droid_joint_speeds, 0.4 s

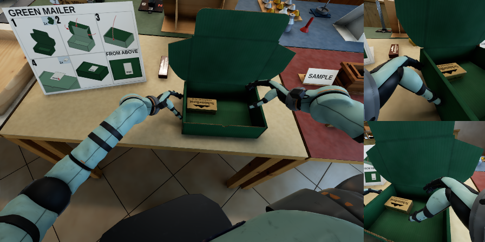R joints -34 68 25 127 78 -32 70, 387 -386 150, 35 66 -67, 88 -47 0, 70, tips 13 -2 104, 17 81 105, 3 81 105. L joints 51 6 -46 73 62 -44 56, 492 -186 49, -28 -71 -64, -93 37 0, 81, tips 12 11 103, 17 -90 104, 3 -89 105. Torso joints 228. Base. Head -21 50. Camera 137 -29 557, 48 -23 -85, -35 -93 5

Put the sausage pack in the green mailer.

[0.01, 0.00, -0.01, 0.00, -0.01, 0.00, 0.01, 0.13, 0.000, 0.000, 0.000, 0.000, 0.000, 0.000, 0.000, 0.000, 0.000, 0.16, -0.36, -0.24, -0.29, -0.44, 0.19, 0.42, 0.00, 0.000, 0.000, 0.000, 0.000, 0.000, 0.000, 0.000, 0.000, 0.000, 0.002, 0.000, 0.000, 0.000, 0.00, 0.00]
